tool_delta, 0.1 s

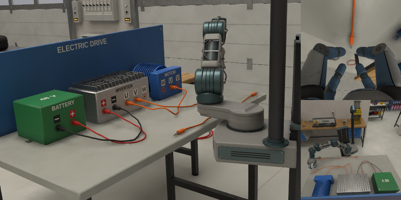R 325 456 2188, -2 92 38, -63 -31 72, 41, tips 0 -30 157, 31 0 157, 0 30 157, -30 0 158. Base. Camera 1431, -2 27 96, 100 6 0

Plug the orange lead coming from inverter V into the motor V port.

R504499509505503500499t500501499i500500500m500500499r500500499 B500500500
